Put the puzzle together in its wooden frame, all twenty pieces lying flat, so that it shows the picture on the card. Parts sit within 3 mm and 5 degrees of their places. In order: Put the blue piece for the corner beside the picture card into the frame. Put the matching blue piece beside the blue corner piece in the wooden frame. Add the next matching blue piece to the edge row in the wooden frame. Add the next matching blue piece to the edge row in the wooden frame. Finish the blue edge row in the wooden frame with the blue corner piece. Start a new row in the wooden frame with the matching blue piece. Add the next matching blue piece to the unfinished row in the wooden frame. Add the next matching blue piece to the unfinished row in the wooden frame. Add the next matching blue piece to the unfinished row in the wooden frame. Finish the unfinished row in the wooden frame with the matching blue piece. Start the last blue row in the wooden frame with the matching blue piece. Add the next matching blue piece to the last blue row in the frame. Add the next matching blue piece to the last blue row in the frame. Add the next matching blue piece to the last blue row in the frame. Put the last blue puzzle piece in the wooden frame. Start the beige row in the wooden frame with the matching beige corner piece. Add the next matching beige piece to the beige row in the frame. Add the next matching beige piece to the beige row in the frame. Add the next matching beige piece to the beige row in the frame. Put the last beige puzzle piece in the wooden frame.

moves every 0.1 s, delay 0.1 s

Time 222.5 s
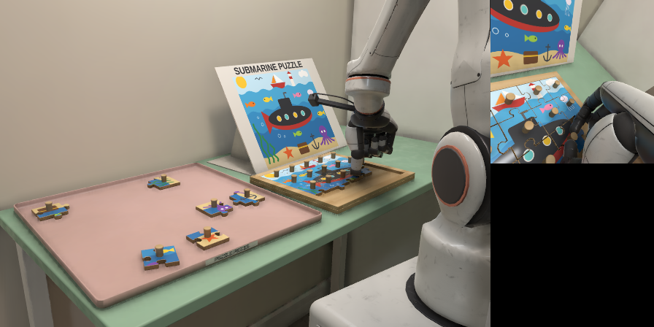C516 R569584518501600507536493593005t524548654i526583657m509564589r486560580l469560573e572453405

R498489498t500498500i499504500m500499503r500499502l500499502
R492483492500501500500t500500501m500499508r500499505l501497504
R485479484499502500500t500500501i499503500m499499508r500499504l501497508
R474483474499503500500t500499501i500502500m499500509r500498509l500499505
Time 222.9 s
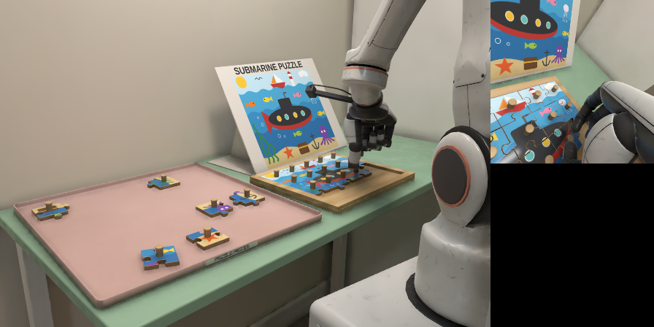C516 R566578516501600508537493593008t524546654i525587657m509563595r486559584l469557576e572452401

R464489465499503500500m500500503l500500504
R459495459498503500500m500500503r500499507l501500502
R457499456497504501500t500499500m500500503r500500503l501500502
R456502455497504501500r500500502l501500502
